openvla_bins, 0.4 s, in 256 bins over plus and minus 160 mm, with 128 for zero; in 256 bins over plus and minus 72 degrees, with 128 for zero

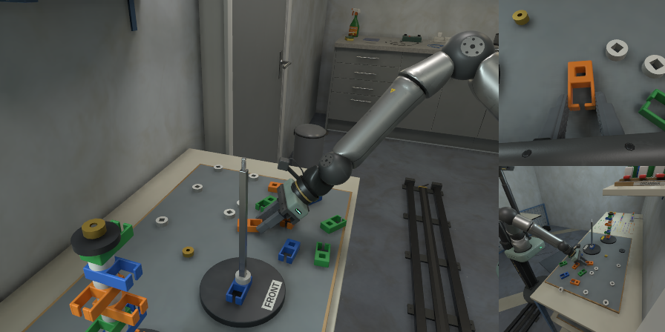R 31 140 887, -73 61 31, -1 -46 89, 31. Base. Camera 566, 2 -89 -46

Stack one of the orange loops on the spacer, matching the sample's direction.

109 113 108 128 119 127 1 128 128 128
